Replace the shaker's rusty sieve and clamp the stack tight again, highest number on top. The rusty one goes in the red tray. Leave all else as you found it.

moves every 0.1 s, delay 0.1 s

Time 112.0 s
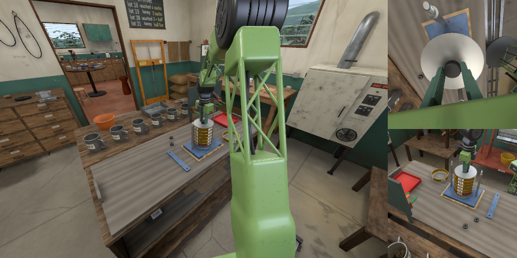C533 R513618445500600500565500424034e526491349 E490533

hold
hold
hold
R500493500
R500485501
R497478505
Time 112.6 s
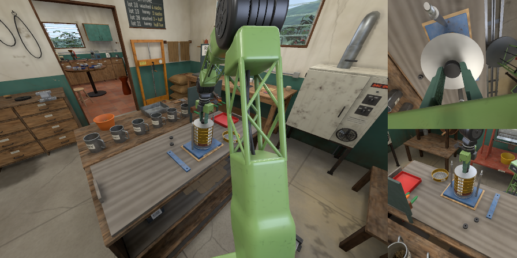C533 R513617445500600500565500424033e526491349 E490533

R494475513
R490477528
R490482541
R495494548
R502504548
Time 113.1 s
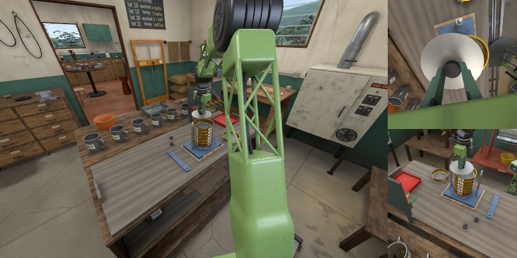C533 R509605459500600500565499424033e525496357 E490533

R509515545
R515523542
R519528537
R522531533
R524534529
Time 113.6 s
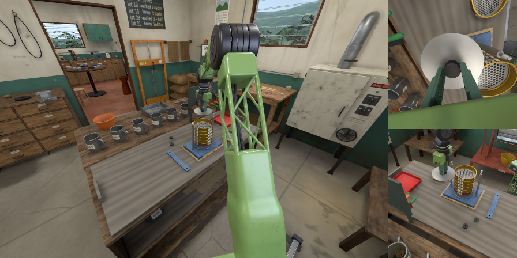C533 R515615481500600499565500424033e526508374 E490533

R524537526
R524539522
R524540519
R525540517
R524542514
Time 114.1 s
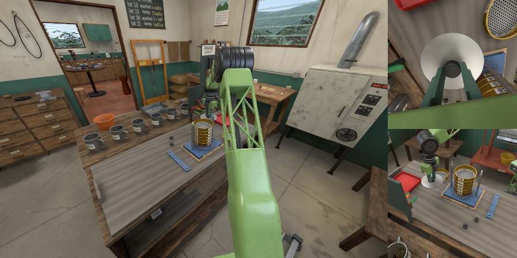C533 R530638496500600500565500424033e534526393 E490533

R521544511
R519543509
R514538506
R507530503
R503521501
